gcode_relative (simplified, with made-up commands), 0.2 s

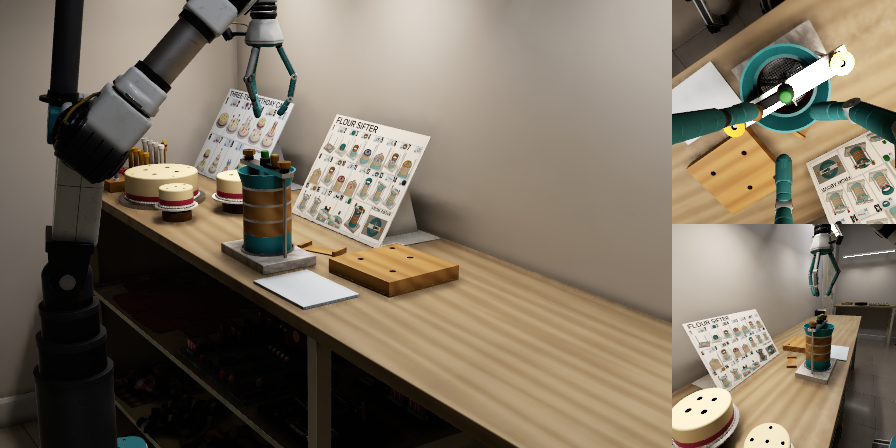R 457 157 351, 1 0 -100, 71 71 1, 50, tips 0 -32 200, 27 16 200, -27 16 200. Base. Camera 3 -1943 674, 27 93 -26, 96 -28 0

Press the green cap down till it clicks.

G91 G1 X0.2 Y-0.4 Z3.6 A0.0 B0.0 C0.0 S50.1
